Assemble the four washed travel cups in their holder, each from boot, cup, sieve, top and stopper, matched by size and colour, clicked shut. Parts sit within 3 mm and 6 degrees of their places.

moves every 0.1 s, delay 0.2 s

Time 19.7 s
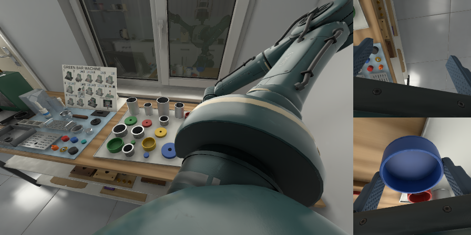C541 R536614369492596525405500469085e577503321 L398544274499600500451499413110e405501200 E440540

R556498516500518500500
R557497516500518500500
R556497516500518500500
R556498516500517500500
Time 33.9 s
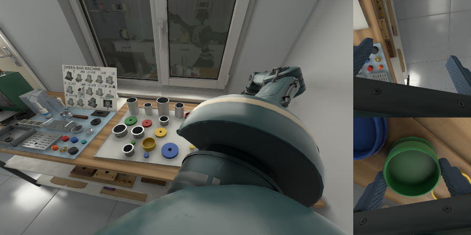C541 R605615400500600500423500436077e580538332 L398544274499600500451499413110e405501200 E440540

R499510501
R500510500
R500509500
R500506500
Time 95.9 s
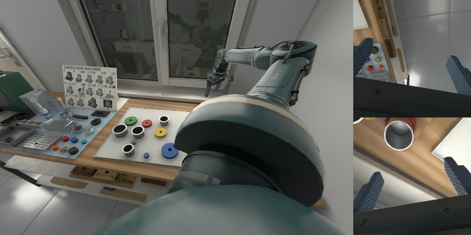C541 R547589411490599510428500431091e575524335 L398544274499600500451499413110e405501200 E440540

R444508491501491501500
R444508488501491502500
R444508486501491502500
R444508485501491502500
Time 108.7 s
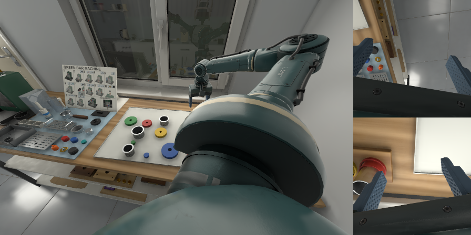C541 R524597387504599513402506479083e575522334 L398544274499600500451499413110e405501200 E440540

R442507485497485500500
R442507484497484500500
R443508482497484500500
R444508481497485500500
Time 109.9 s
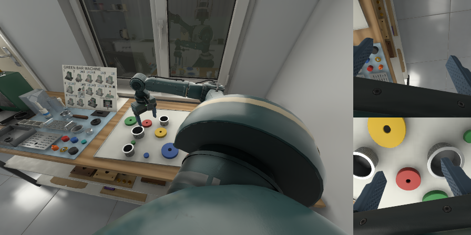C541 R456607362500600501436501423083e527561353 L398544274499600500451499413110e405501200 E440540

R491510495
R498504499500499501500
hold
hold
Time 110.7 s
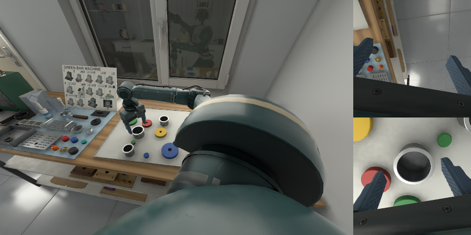C541 R447613358500600500442500418083e522564352 L398544274499600500451499413110e405501200 E440540

R500510501
hold
hold
R500500500500500500474
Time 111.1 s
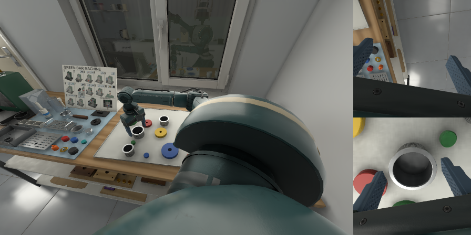C541 R446619359500600500442500418083e521566351 L398544274499600500451499413110e405501200 E440540

hold
hold
hold
hold
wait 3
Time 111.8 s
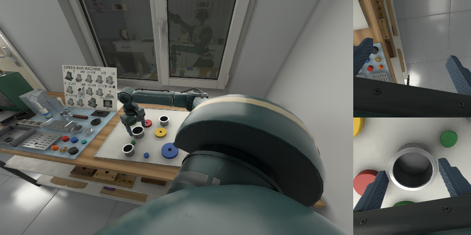C541 R446619359500600500442500418068e521566351 L398544274499600500451499413110e405501200 E440540

R500498500
R502491500
R507482502
R520473506500501500500
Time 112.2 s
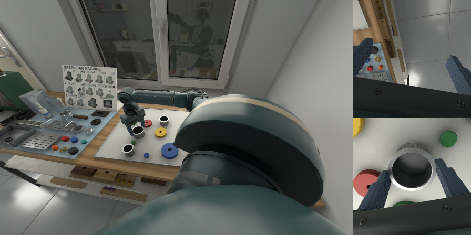C541 R446618359500600500442500418067e521566351 L398544274499600500451499413110e405501200 E440540

R534467510500502500500
R543467512500502500500
R548470512499502499500
R549474513499502499500
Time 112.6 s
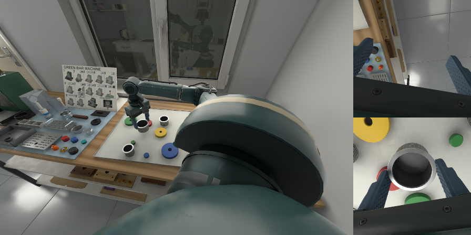C541 R456607362499600500441500419067e528561353 L398544274499600500451499413110e405501200 E440540

R550476514500503500500
R552479514500503500500
R552480514
R553481515500502499500
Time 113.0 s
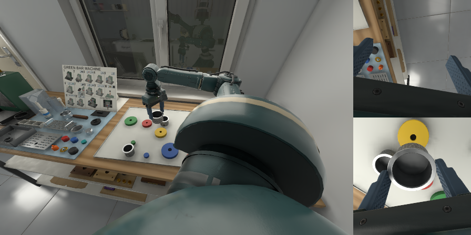C541 R479595368500600500438500422067e552546351 L398544274499600500451499413110e405501200 E440540

R553483514500503499500e539465477
R554484514500503500500
R554485515500503500500
R554486515
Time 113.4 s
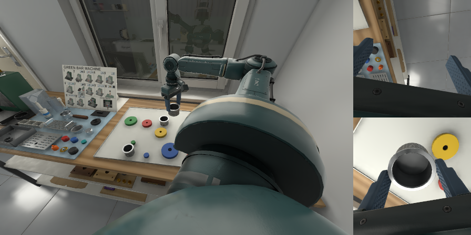C541 R501588374500600500435500424067e569531341 L398544274499600500451499413110e405501200 E440540

R554487515500503500500
R555488515500503500500
R555489515500503500500
R555490515500502499500
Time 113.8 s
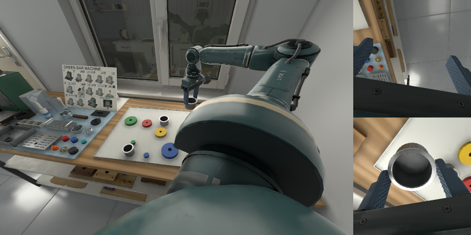C541 R520583380499600500433500426067e577522333 L398544274499600500451499413110e405501200 E440540

R555491515500503499500
R555492515
R555493514500503500500
R555494514500503500500
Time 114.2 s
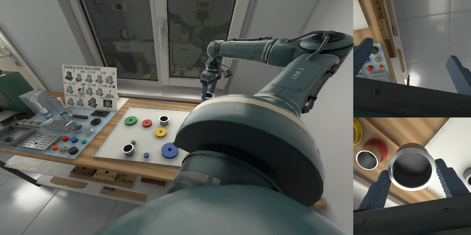C541 R546579387500600500430500429067e584517323 L398544274499600500451499413110e405501200 E440540

R556495515500503499500
R556498515500503499500
R555500515
R555503515500502499500
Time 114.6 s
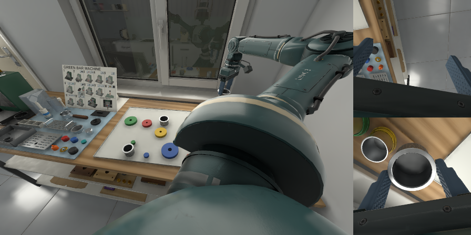C541 R569577394500600500427499432067e586518321 L398544274499600500451499413110e405501200 E440540

R554506515500503499500
R553511515500503499500
R549514514500503499500
R536516511
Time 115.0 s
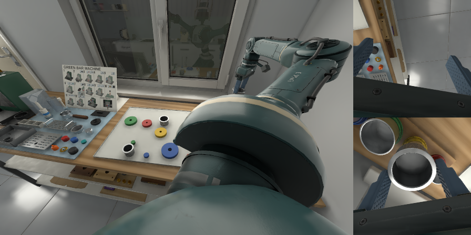C541 R589578399500600499425499434067e584521324 L398544274499600500451499413110e405501200 E440540

R521515506
R508509503
hold
hold
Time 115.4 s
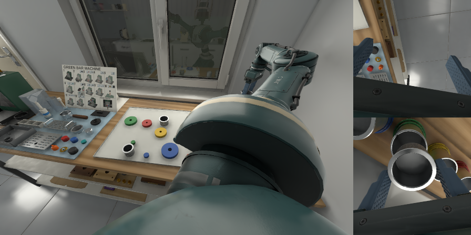C541 R602584403500600500423500436067e580528332 L398544274499600500451499413110e405501200 E440540

hold
R503502497
R506503493
R506505493
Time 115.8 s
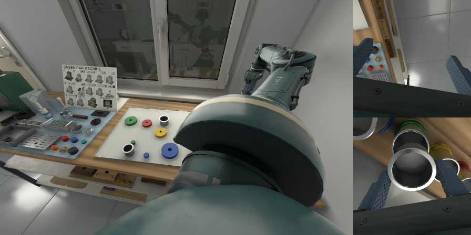C541 R602585403501600500423500436067e580528331 L398544274499600500451499413110e405501200 E440540

R503507495
R501509498
R501510499
R500512500
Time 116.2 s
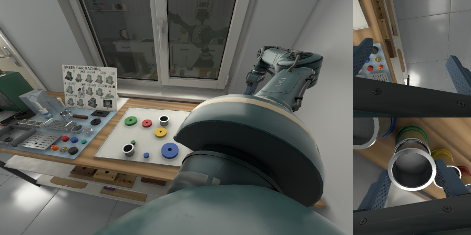C541 R604588401500600500423500436067e582529329 L398544274499600500451499413110e405501200 E440540

R500515500
R500516501
R500516500
R500513500
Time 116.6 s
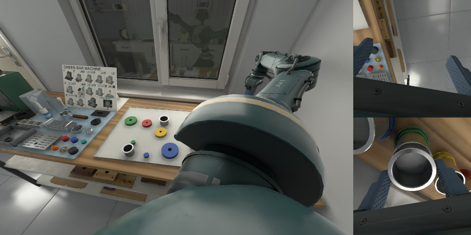C541 R604592401500600500423500436067e582530329 L398544274499600500451499413110e405501200 E440540

R500509500
R500505500
hold
hold
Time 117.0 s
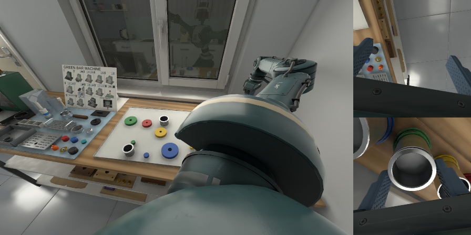C541 R604597401500600500423500436067e582533330 L398544274499600500451499413110e405501200 E440540

hold
R500500500
R500499500501500500512
hold
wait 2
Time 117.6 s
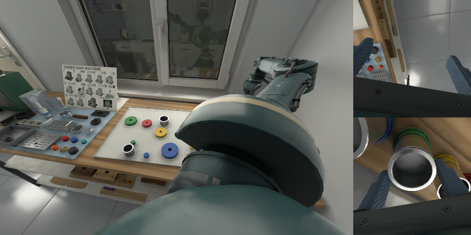C541 R604597401500600500423500436072e582533329 L398544274499600500451499413110e405501200 E440540

R499499500
R497492500
R491484499500499500496
R476483497500498500500
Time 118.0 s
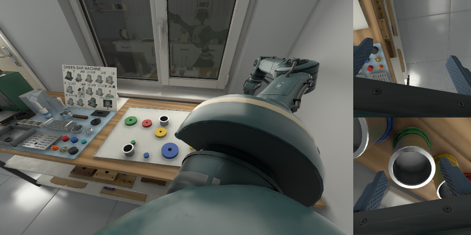C541 R604597401500600500423500436079e583532329 L398544274499600500451499413110e405501200 E440540

R459488494499496500500
R447496493499495500500
R444503492500495500500
R442508492500495501500
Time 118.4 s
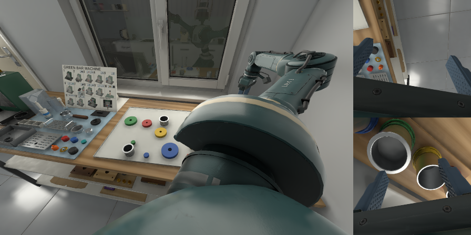C541 R589591399501600500427500432075e586526324 L398544274499600500451499413110e405501200 E440540

R441509492500495501500
R441509493500494501500
R441509492500494500500
R442509492500495500500
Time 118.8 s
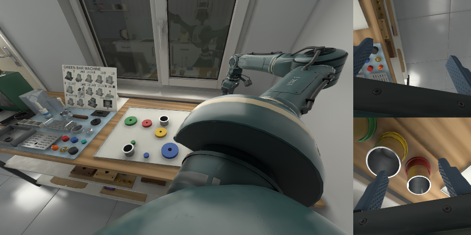C541 R565594395500600500432500427075e585525324 L398544274499600500451499413110e405501200 E440540

R442509492500495501500
R441509493500495501500
R441509492500495500500
R442509492499494500500
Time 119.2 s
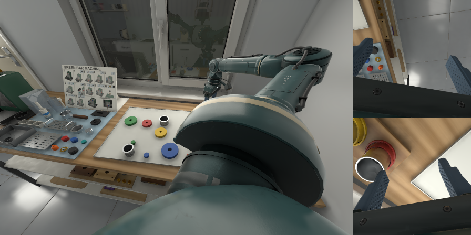C541 R541598391500600501438501422075e581526330 L398544274499600500451499413110e405501200 E440540

R442509492499494500500
R442509492500495501500
R442509492500495501500
R442508492500495500500
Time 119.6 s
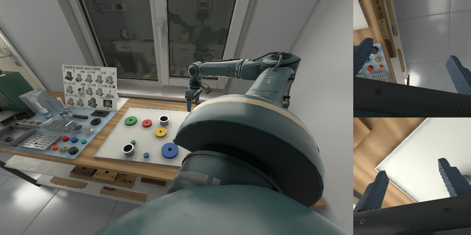C541 R516602387500600500444500417075e572532339 L398544274499600500451499413110e405501200 E440540

R442509492500494500500
R443512492500495500500
R447515493500495500500
R461517495
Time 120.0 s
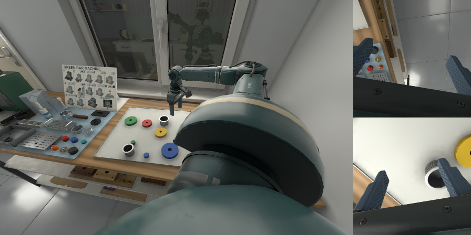C541 R496605384500600500450500413075e562539346 L398544274499600500451499413110e405501200 E440540

R479516497501498501500
R492511499
hold
hold
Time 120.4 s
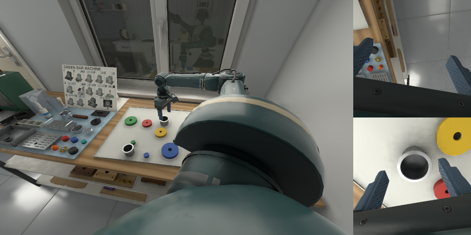C541 R482612382500600500454500411075e549547351 L398544274499600500451499413110e405501200 E440540

hold
R497506501
R494512503
R495516503
R497515502
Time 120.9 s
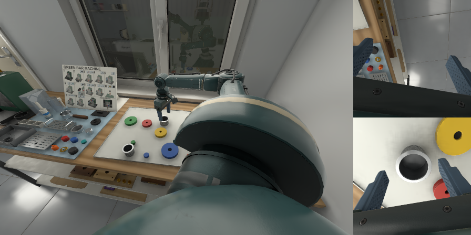C541 R481613383500600500453500411075e549547352 L398544274499600500451499413110e405501200 E440540

R499510500500500500500
hold
hold
R500500500500500500474
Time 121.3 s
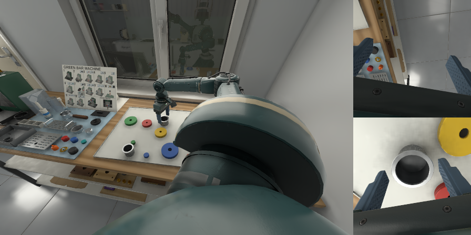C541 R480619383500600500454500411075e547550352 L398544274499600500451499413110e405501200 E440540

hold
hold
hold
hold
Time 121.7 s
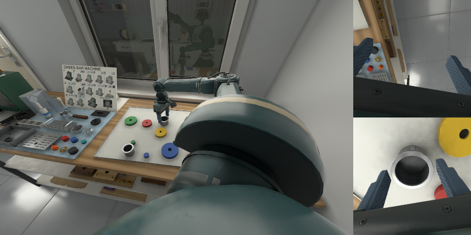C541 R480619383500600500454500411061e547550352 L398544274499600500451499413110e405501200 E440540

hold
R500498500
R502491500
R507482499
R522475496500502500500
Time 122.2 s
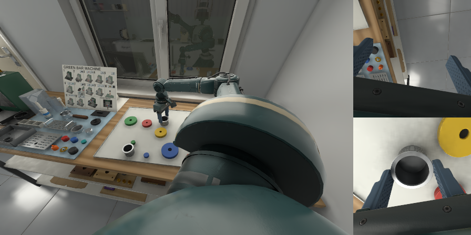C541 R480619383500600500454500411060e547550352 L398544274499600500451499413110e405501200 E440540

R537471494500503500500
R549475492499503500500
R553481492499503500500
R556486495499504500500e540472474
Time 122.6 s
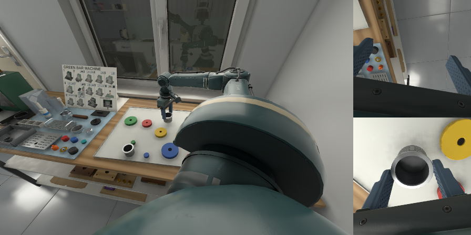C541 R490608382500600501451500413060e560540347 L398544274499600500451499413110e405501200 E440540

R557486498500504500500
R556486501500504500500
R556486504500504499500
R555486507500504499500
